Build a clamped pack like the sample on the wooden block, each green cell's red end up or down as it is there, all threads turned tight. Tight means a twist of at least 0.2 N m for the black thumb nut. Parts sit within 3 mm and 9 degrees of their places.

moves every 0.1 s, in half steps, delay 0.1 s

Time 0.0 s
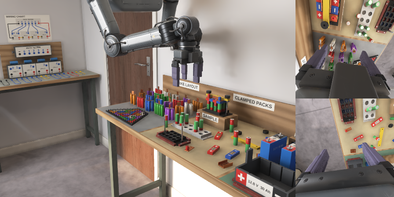C516 R536561514500600500582500557094e464527565 L554573603500600500418500443094e524529687

hold
B501499503
B502495509
B505491518
B507487528
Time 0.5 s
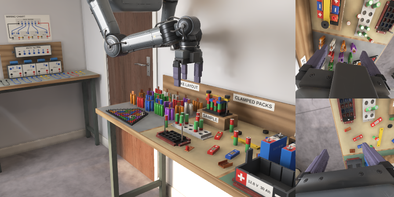C516 R538561513500600500580500560094e465527562 L554573603500600500420500440094e521529687

B510482537
B512478545
B514475552
B516472558
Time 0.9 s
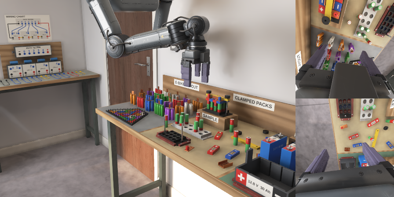C516 R549561513500600500571500570094e470527551 L552573604500600500429500430094e508529682

B517469564
B519467569
B521465573
B522464576
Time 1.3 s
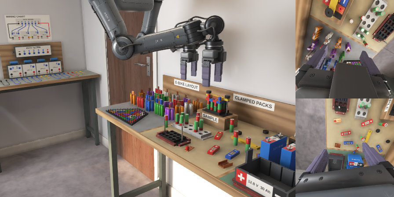C516 R566561515500600500555500584094e480527535 L550573604500600500445500416094e490529672

B522463578
B522463579
B522463578
B521464577
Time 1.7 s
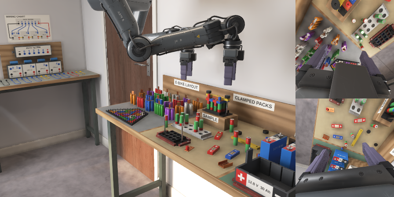C516 R584561521500600500533500594094e496527520 L547573604500600500467500406094e472529655

B521465575
B520466571
B518468566
B517471561
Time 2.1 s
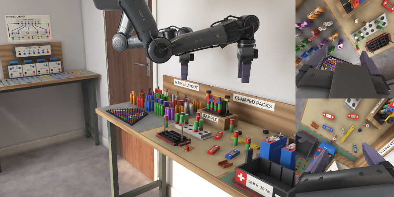C516 R599561531500600500511500599094e513527511 L544573603500600500489500401094e460529637

B515474555
B513477548
B510481540
B508485531
